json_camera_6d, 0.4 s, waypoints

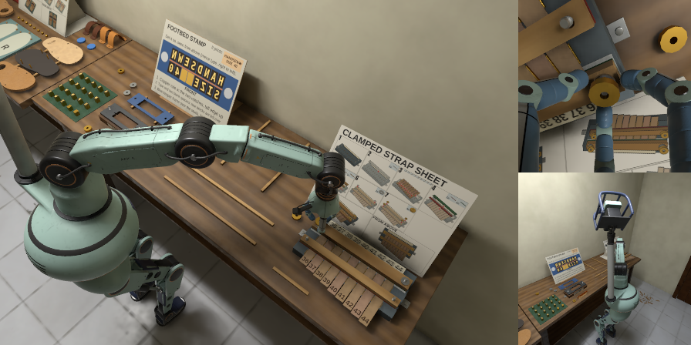R 188 151 1230, 1 62 79, 10 -78 62, 36, tips 0 -26 147, 22 13 146, -23 13 147. Base. Camera 1954, 0 -61 -79
{"arm": {"position": [0.188, 0.151, 1.230], "rotation": [-0.995, -0.069, 0.067, 0.096, -0.782, 0.615], "gripper": 0.036, "thumb": [0.000, -0.026, 0.147], "index": [0.022, 0.013, 0.146], "middle": [-0.023, 0.013, 0.147]}, "base": [0.000, 0.000, 0.000]}

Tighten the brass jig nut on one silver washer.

{"arm": {"position": [0.188, 0.151, 1.230], "rotation": [-0.657, 0.596, -0.462, -0.754, -0.512, 0.412], "gripper": 0.036, "thumb": [0.000, -0.026, 0.147], "index": [0.022, 0.013, 0.146], "middle": [-0.023, 0.012, 0.147]}, "base": [0.000, 0.000, 0.000]}
